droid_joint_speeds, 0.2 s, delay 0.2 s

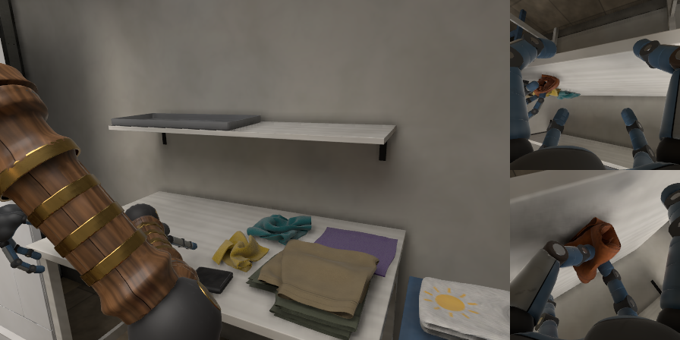R joints 80 40 -126 118 20 -44 16, 573 -30 55, 54 52 -66, 48 45 75, 7, tips 0 -13 178, 115 0 177, 1 15 179, -127 0 172. L joints 79 -36 -27 134 30 -97 -122, 446 261 77, 61 -35 -71, -15 83 -54, 140, tips 0 80 179, 80 0 179, 0 -80 179, -80 0 179. Torso joints 435. Base. Camera -96 -759 545, 85 46 -25, 47 -88 -3

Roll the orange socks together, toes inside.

[0.03, 0.01, -0.03, 0.00, 0.00, 0.07, 0.00, 1.00, 0.000, 0.000, 0.000, 0.000, 0.000, 0.000, 0.000, 0.000, 0.000, 0.000, 0.000, 0.000, 0.00, 0.00, 0.00, 0.00, 0.00, 0.00, 0.00, 0.28, 0.000, 0.000, 0.000, 0.000, 0.000, 0.000, 0.000, 0.000, 0.000, 0.000, 0.000, 0.000, 0.000, 0.000, 0.000, 0.00]
